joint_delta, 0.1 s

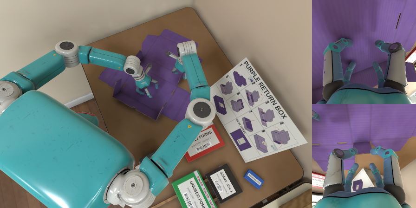R joints 84 30 -76 57 -94 79 -93, 608 -150 124, 10 1 -99, 72 -70 7, 44, tips 0 -29 123, 28 0 123, 0 29 123, -29 0 123. L joints 67 21 -73 79 -104 60 23, 461 -38 27, 2 -41 -91, 72 -63 30, 69, tips 0 42 123, 42 0 123, 0 -41 123, -41 0 123. Torso joints 411. Base. Camera 122 -297 1018, 28 18 -94, 53 -85 -1

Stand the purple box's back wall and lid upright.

R500498500495500499497499t500501500i499500500m500499500r501500500 L486496497486505490480524t500500500i507500502m500476499r500500500 B500500500
